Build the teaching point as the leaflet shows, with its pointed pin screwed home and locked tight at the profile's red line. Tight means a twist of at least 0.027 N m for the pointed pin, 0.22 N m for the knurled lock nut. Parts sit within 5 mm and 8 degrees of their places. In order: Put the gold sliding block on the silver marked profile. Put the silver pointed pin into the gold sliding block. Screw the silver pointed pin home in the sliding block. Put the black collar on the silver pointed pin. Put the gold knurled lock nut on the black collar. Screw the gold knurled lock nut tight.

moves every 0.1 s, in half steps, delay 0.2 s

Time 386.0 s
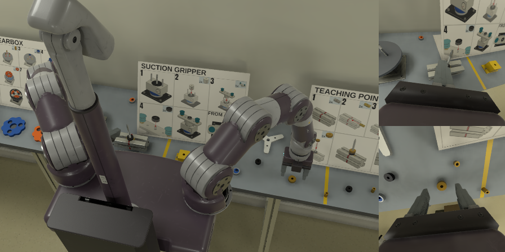C552 R579845459500600500597500476064e555725440 L418827501546545577585502448000e379739482

L486510512522484486500
L493522505515488492500
L498528500509494494500
L498518498
hold
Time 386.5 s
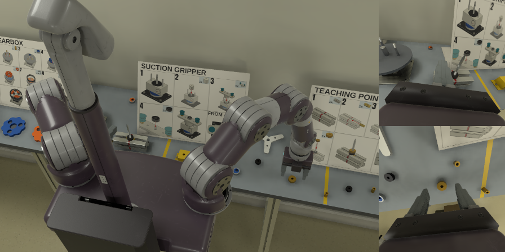C552 R579845459500600500597500476064e555725440 L415831505540527587591500458000e379753479

hold
hold
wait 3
R500512498500500500478
R500528498
R498534498
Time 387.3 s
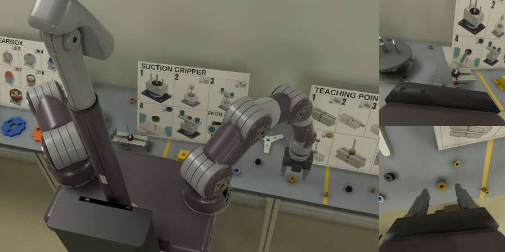C552 R579845459500600500597500476059e555726440 L415832505540527588591500458000e379754478

R498530500
R500522500
R500514498
hold
hold
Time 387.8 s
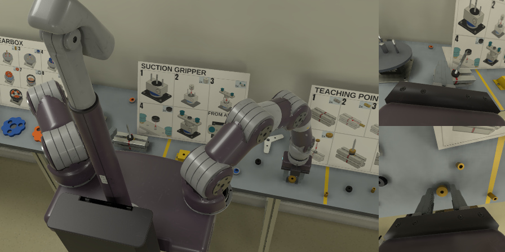C552 R579853459500600499597500476042e556733440 L415832505540527588591500458000e379754478

hold
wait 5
R500498500502500500487
hold
R500498498500500500500
hold
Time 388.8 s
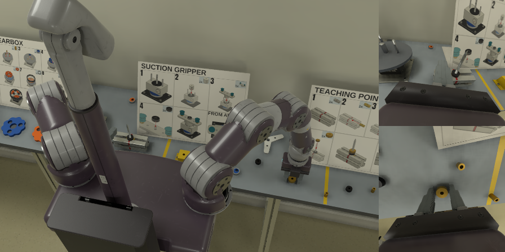C552 R579853459500600500597500476029e556733440 L415832505540527588591500458000e379754478

hold
hold
R500498498500500500487
hold
hold
hold
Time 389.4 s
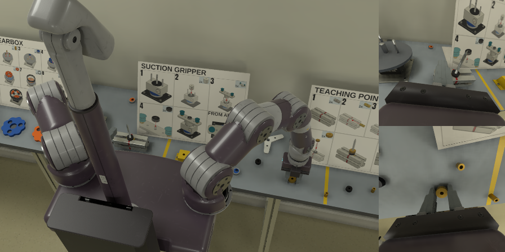C552 R579853459500600500597500476026e556733440 L415832505540527588591500458000e379754478

R498482498500498500500 L500508498
R494454501500494500500 L497524496
R477438508500486500500 L497532494
R448444514500474500500 L497532494500498500500
R423462522500464500500 L497528496
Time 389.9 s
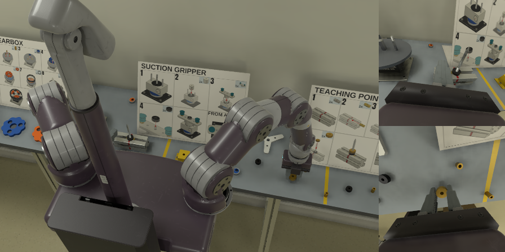C552 R578848459500600500598500479026e556729440 L415835505540527588591500458000e379756478

R409478526498460502500 L498520498
R407490527498460502500 L498514498
R405492529500460502500 L500512500
R403492529500460502500 L502512498
R403492529500460502500
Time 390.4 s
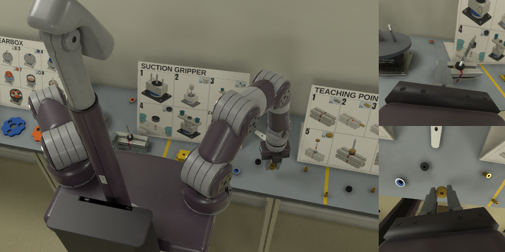C552 R558840466501600499599499511026e544718447 L414840505540526588591500459000e380762476

R401494530500460502500
R402492532500462502500
R404492531500462502500
R404492531500460502500
R404492531500460502500
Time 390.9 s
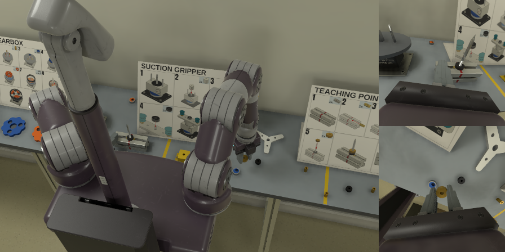C552 R533839474501600500589500545026e527715455 L414840505540524589591501459000e380763476

R404492531500460500500
R404492531500460500500
R402492532500460502500
R404492531500460502500
R403492529500460502500
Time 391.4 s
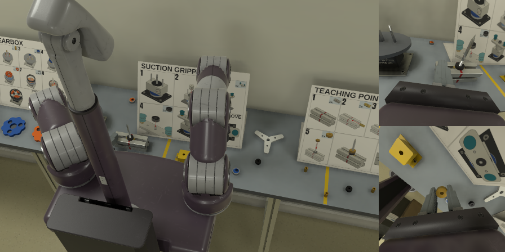C552 R506837484501600500565499576026e504714461 L414840505540524589591501459000e380763476

R404492531500460502500
R404492531500460502500
R404494531500460502500
R402492532500460502500
R403492529500460502500
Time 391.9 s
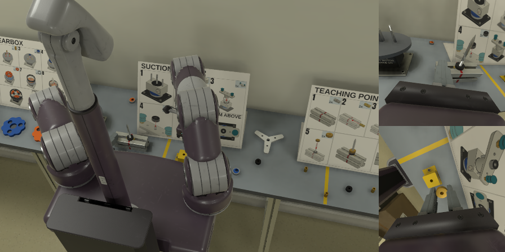C552 R481835492501600500534500594026e486716462 L414840505540524589591500459000e380763476

R405492529500462502500 L502514498
R406494531500462502500
R406494531500460502500
R408494531500460502500
R410492530500462502500
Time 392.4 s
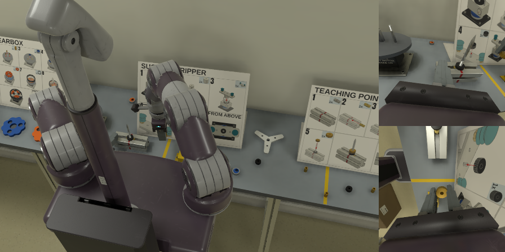C552 R459833499501600500503500600026e475720461 L414840505540524589591501459000e380763476

R423498526500468502500
R438504520500474500500
R459506512500484502500
R483504507500492502500
R496500503
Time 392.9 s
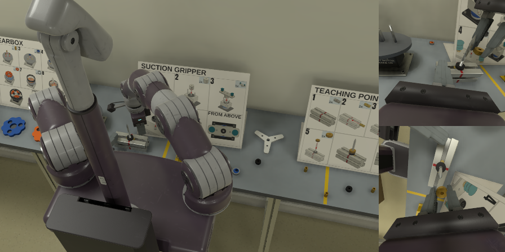C552 R438833506500600500473500596026e463731461 L414840505540523589591500459000e380764476

hold
hold
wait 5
R503500504
hold
R502500502
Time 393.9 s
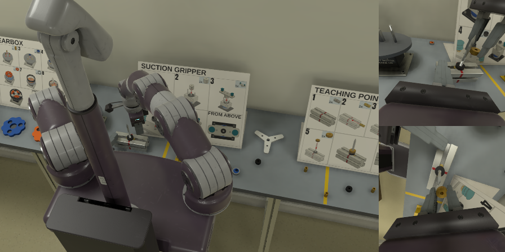C552 R438833507500600500472500596026e463731461 L414840505540524589591501459000e380764476

hold
hold
R500474500
R496446499
R490426498
R483424495
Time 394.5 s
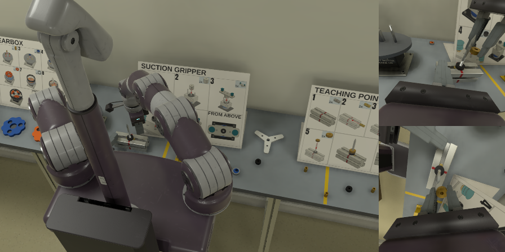C552 R438830507500600500472500596026e463726461 L414840505540524589591501459000e380763476

R472440492
R462466490
R464492491
R475508494
R487518496
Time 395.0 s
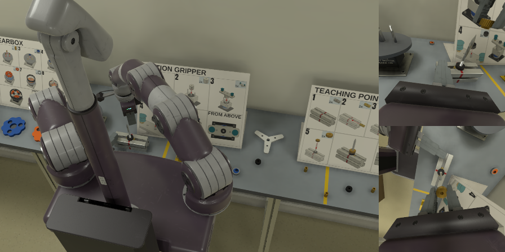C552 R431816505500600500472500596026e460719458 L414840505540524589591501459000e380763476

R496522499
R502526500
R500528502
R500538502
R502550500
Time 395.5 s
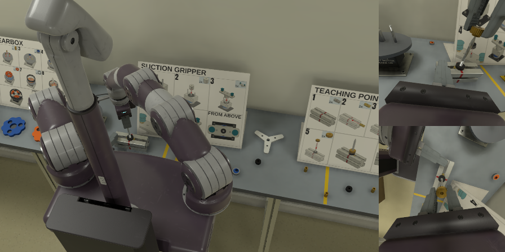C552 R428822504500600500472500596026e459725458 L414840505540524589591501459000e380763476

R502558500
R502556500
R502546500
R502534500
R500524500
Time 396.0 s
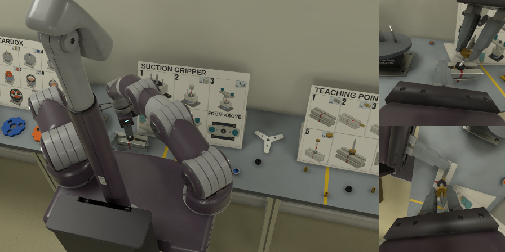C552 R428835504500600499472501596026e458737459 L414840505540524589591501459000e380763476

R500516500
R500508500
hold
hold
hold
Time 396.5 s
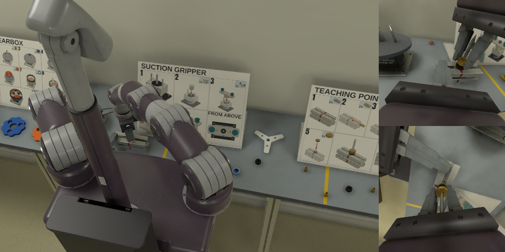C552 R428839504500600500472500596026e458740459 L414840505540524589591501459000e380764476

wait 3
R500504502
R500504502500506500500
R500502502502538500500
R500502502502574500500
R500502502500592500500
R502502502500596500500
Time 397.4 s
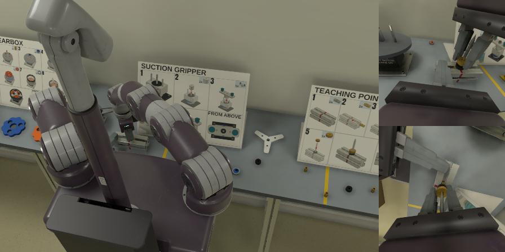C552 R428839504500600500482500598026e458740458 L414840505540524589591501459000e380764476

R502502502502596500500
R502502502502588500500
R502502502502558500500
hold
hold
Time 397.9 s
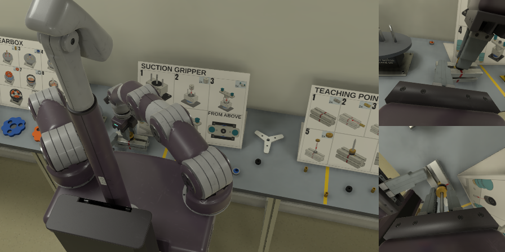C552 R428839504500600500561500579026e458740459 L414840505540524589591500459000e380763476

hold
R502504502500500500510
hold
hold
hold
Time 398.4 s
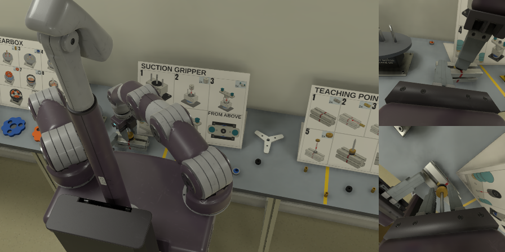C552 R428839504500600500569500573036e458740459 L414840505540524589591500459000e380763476

R500498500500476500500
R500498500500432500500
R502498500500400500500
R502500500500388500500
R502500502498384500500
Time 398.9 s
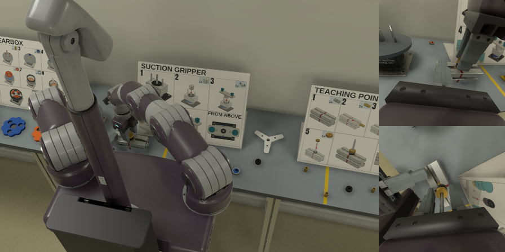C552 R428839504500600500533500594036e458740458 L414840505540524589591500459000e380763476

R502500500498384500500
R500500500500386500500
R500500500500386500500
R502500500500386500500
R502498502498388500500
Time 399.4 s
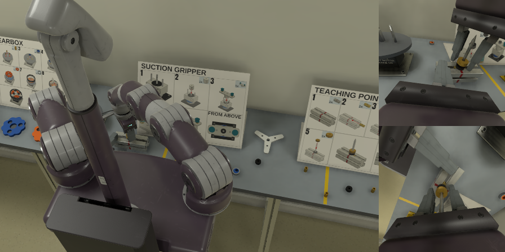C552 R428840504500600501435500576036e458740459 L414840505540524589591500459000e380763476

R502498502498386500500
R502500500500386500500
R500500500500386500500
R500500500500386500500
R502500500500386500500
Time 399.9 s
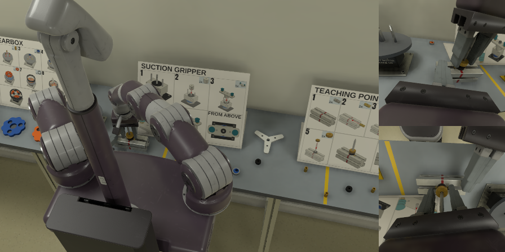C552 R428839504499600501400499493036e458740459 L414840505540524589591500459000e380763476

R502498500500386500500
R502500500500386498500
R500500500500384498500
R500500500500386500500
R502500500500386500500
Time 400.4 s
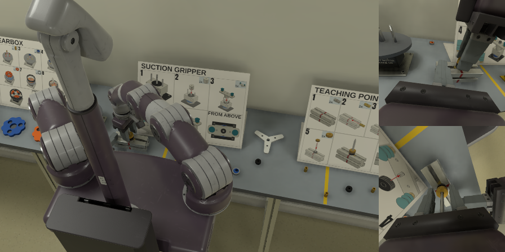C552 R428840504500600500456500410036e458740459 L414840505540524589591501459000e380763476

R502500500500386500500e502508500
R502498502500386500500
R500498502500386500500
R502500500500386500500
R502500500500386500500
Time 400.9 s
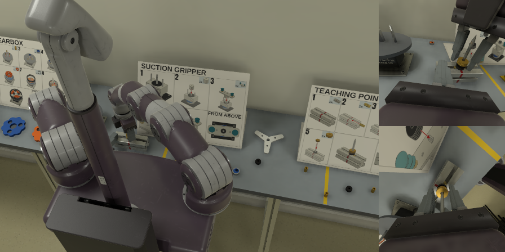C552 R428839504500600500555500416036e458740458 L414840505540524589591501459000e380763476

R500500502500386500500
R500500500500386500500
R500500500500388500500
R502498502500412500500
R502500502500454500500
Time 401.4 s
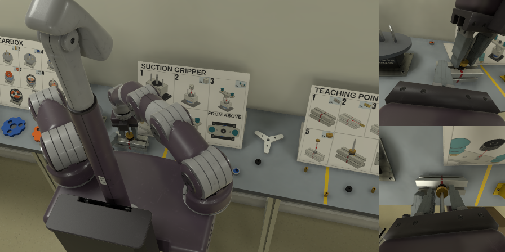C552 R428839504500600500600500505036e458740458 L414840505540524589591500459000e380763476

hold
hold
R502500500500502500480
hold
hold
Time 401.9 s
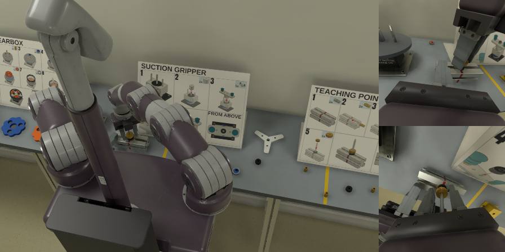C552 R428840504500600500594500535027e458740458 L414840505540524589591501459000e380763476

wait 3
R500500500500546500500
R500500500500592500500
R500500500500612500500
R502500500500614500500
R502500500500614500500
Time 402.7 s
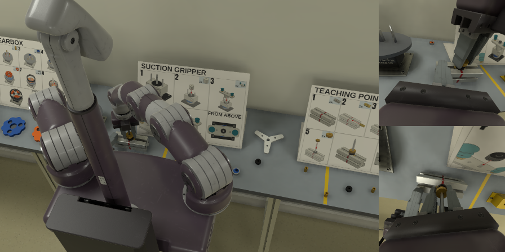C552 R428840504500600500600500504027e458740458 L414840505540524589591501459000e380763476

R500500500500614500500
R500500500500614500500
R500500500500614502500
R502500500500614502500
R500500500500616500500
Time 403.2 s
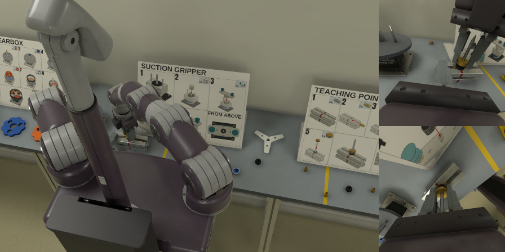C552 R428839504500600500554500416027e458741458 L414840505540524589591501459000e380763476

R500500502500616500500
R500500502500614500500
R500500502500612500500
R500500502502614500500
R502500502502614500500
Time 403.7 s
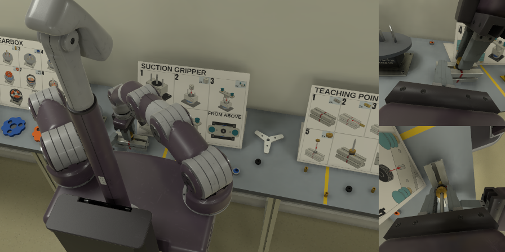C552 R428840504500600500454500411027e458740459 L414840505540524589591501459000e380763476

R503500504502614500500
R503500504500614500500
R503500504502616500500
R503500504502616500500
R502500502502616500500
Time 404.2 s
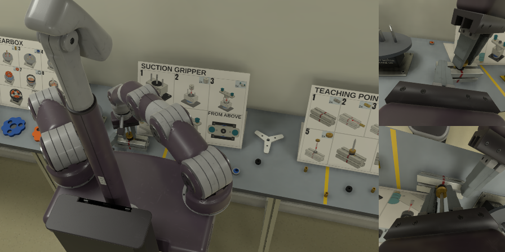C552 R428840504500600500400500494027e458740459 L414840505540524589591501459000e380763476

R502500502502614500500
R502500502502614500500
R502500502500614500500
R502500502500614500500
R502500502500614500500
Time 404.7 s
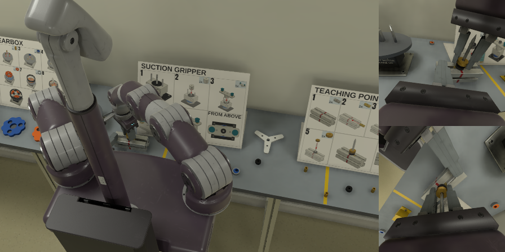C552 R428840504500600500453500589027e458740459 L414840505540524589591501459000e380763476

R502500502502616500500
R502500502502616500500
R500500502502606500500
R500500502500568500500
R500500502500526500500
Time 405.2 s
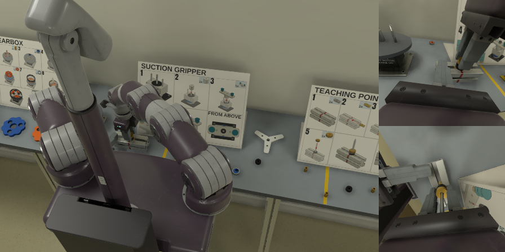C552 R428840504500600500544500590026e458740459 L414840505540524589591501459000e380763476

hold
hold
R500500500500500500510
hold
hold
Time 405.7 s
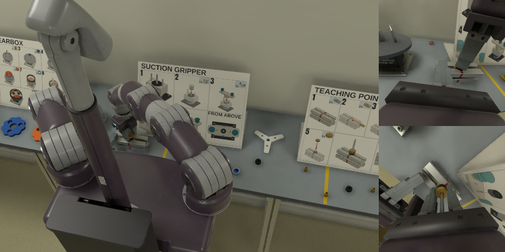C552 R428840504500600500569500572026e458740459 L414840505540524589591501459000e380763476

hold
R502500502500492500500
R502500502500454500500
R502500500500412500500
R502500500500390500500
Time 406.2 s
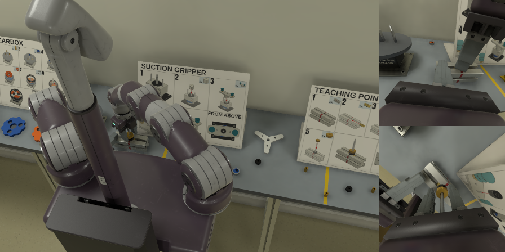C552 R428840504500600500565500576036e458741459 L414840505540524589591501459000e380763476

R502498500500384500500
R502498500500384500500
R500500500498386500500
R500500502498386500500
R502500502500388500500
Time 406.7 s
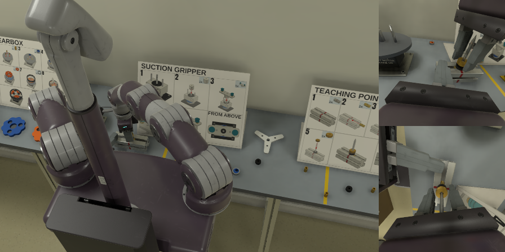C552 R428840504500600501481499598036e458740459 L414840505540524589591501459000e380763476

R502500500500386500500e502504500
R502500500498386500500
R500498500498386500500
R502500500500386500500
R502500500500386500500
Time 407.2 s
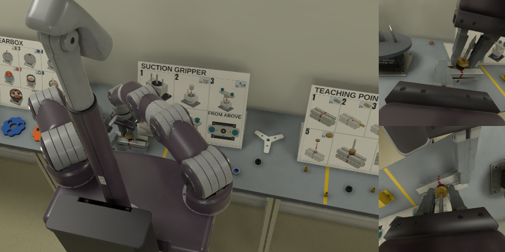C552 R428840504500600500406500534036e458741458 L414840505540524589591501459000e380763476

R502500500500386500500
R500498500500386500500
R500498500500386500500
R502500502500386500500
R502500502500388500500
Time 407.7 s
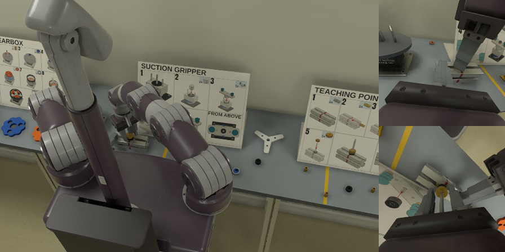C552 R428840504500600500424500436036e458740459 L414840505540524589591501459000e380763476

R502500500500388500500
R502500500500386498500
R500500500500386498500
R500498500500386500500
R502500500500386500500
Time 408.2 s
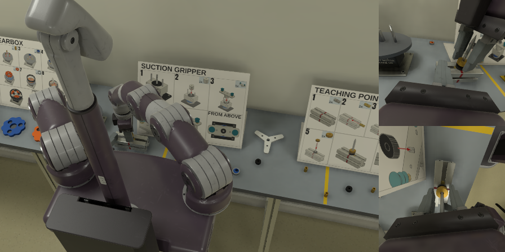C552 R428840504500600500516500401036e458740459 L414840505540524589591501459000e380763476

R502500502500384500500
R500500502500386500500
R500498502498386500500
R502500500498386500500
R502500500500394500500
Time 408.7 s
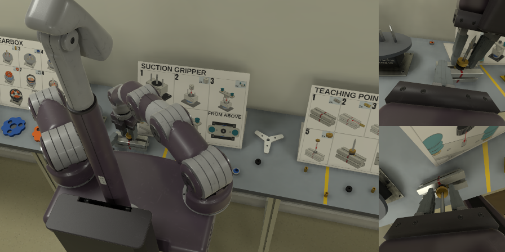C552 R428840504500600500593500464036e458740459 L414840505540524589591501459000e380763476

R502500500500434500500
R502498500500474500500
hold
R502500500500500500480
R500500502
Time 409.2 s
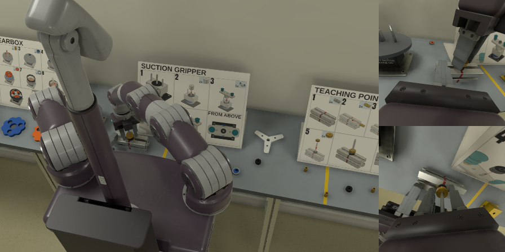C552 R428840504501600500594500535036e458740459 L414840505540524589591501459000e380763476

hold
hold
hold
hold
R502500500500548502500
R502500500502594502500
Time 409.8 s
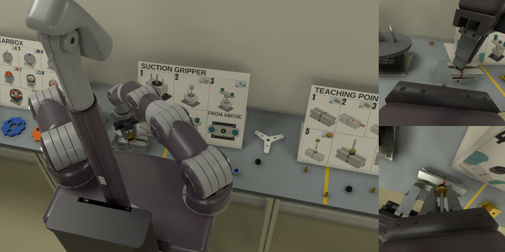C552 R428840504501600500594500535027e458740459 L414840505540524589591501459000e380763476

R502500502500612500500
R500500500500612498500
R500500500500614500500
R500500500500614500500
R502500500500614500500
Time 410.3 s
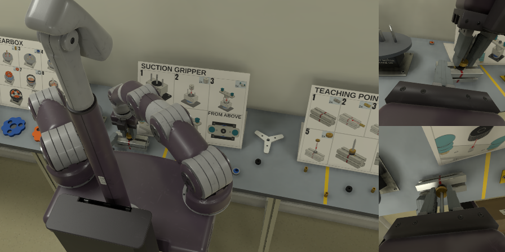C552 R428840504500600500593500463027e458740459 L414840505540524589591501459000e380763476

R502500500500612500500
R502502502500614500500
R500502502500614500500
R500500502500614500500e502506498
R500500502502614500500
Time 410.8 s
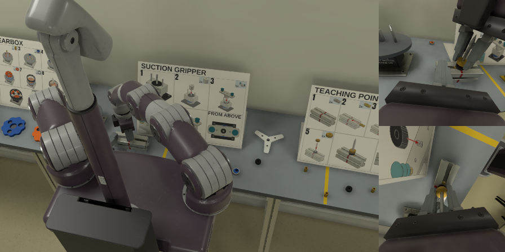C552 R428840504500600500504500400027e458740459 L414840505540524589591501459000e380763476

R502500502502614502500
R502500502502614502500
R502500502500614500500
R500500502500614500500
R500500502500614500500
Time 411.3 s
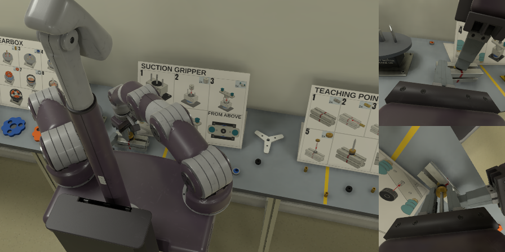C552 R428840504500600500416500446027e458740459 L414840505540524589591501459000e380763476

R502500502500614500500
R502502502502616500500
R502502502502614500500
R502502502502614500500
R502502502500614500500
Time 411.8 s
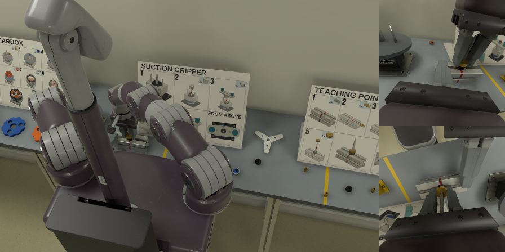C552 R428840504500600500407500536027e458740459 L414840505540524589591501459000e380763476

R502502502500614500500
R502502502502614500500
R502500502502614500500
R502500502502612500500
R502500502500614500500
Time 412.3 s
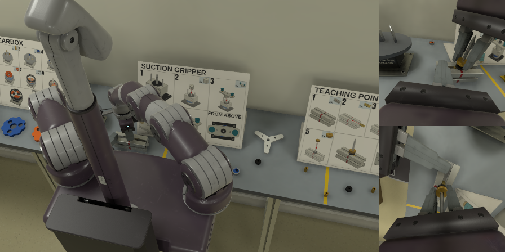C552 R428840504500600500494500600027e458740459 L414840505540524589591501459000e380763476

R502500502500606500500
R502500502500570500500
R500500502502526500500
hold
hold
